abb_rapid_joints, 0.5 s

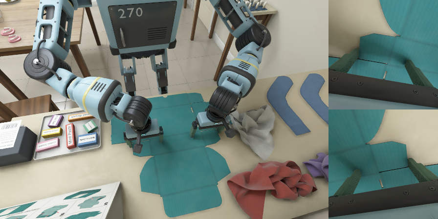R joints 79 19 -82 78 65 -81 61, 506 -80 15, 0 5 -100, -5 -100 -5, 110. L joints 75 30 -74 81 64 -82 47, 518 170 15, 0 -5 -100, -3 -100 5, 110. Torso joints 469. Base. Camera 805 -91 627, -57 16 -80, 23 97 2
T_ROB_R: MoveAbsJ [79.1,19.4,-81.5,78.3,65.1,-80.6,61.2], vmax, fine, tool0;
T_ROB_R: g_MoveTo 110.0;
T_ROB_L: MoveAbsJ [75.1,29.6,-74.1,81.0,64.1,-82.0,46.9], vmax, fine, tool0;
T_ROB_L: g_MoveTo 110.0;
Set_torso [468.9];
Set_base [0.0,0.0,0.0];

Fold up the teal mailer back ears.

T_ROB_R: MoveAbsJ [79.4,18.4,-81.2,76.3,65.8,-79.1,57.1], vmax, fine, tool0;
T_ROB_L: MoveAbsJ [74.4,30.2,-73.5,82.8,64.1,-81.8,50.1], vmax, fine, tool0;
Set_base [-0.1,-0.1,0.0];
